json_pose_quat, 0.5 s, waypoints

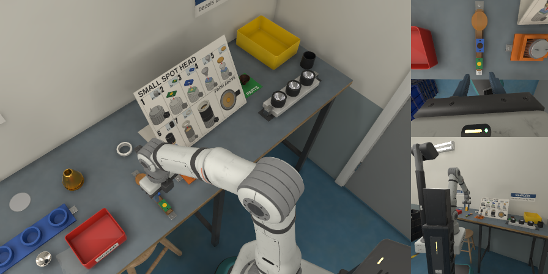R 454 -84 120, 0 0 -100, -30 -95 0, 44. Base. Camera 134 287 1120, 24 -51 -83, -90 -43 1
{"arm": {"position": [0.454, -0.084, 0.120], "rotation": [0.001, -0.989, 0.151, 0.000], "gripper": 0.044}, "base": [0.000, 0.000, 0.000]}

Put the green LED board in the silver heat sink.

{"arm": {"position": [0.456, -0.086, 0.054], "rotation": [0.000, -0.979, 0.204, -0.005], "gripper": 0.036}}
